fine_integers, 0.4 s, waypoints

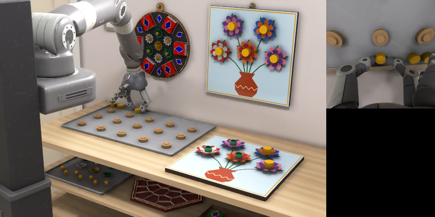R 735 364 832, 19 7 -98, -12 99 5, 29, tips 0 -27 175, 30 124 157, 0 25 178, -30 124 157. Base. Camera -680 -1134 1527, 69 65 -32, 69 -72 1
73505,36439,83240,-1646,29445,920,2860,0,-2707,17539,3034,12425,15696,0,2483,17793,-3034,12447,15708,0,0,0

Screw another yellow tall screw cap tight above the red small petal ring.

73512,36456,83478,-1647,29444,920,1326,0,-2590,17545,3034,11805,16269,0,2070,17703,-3034,11747,16308,0,1,3
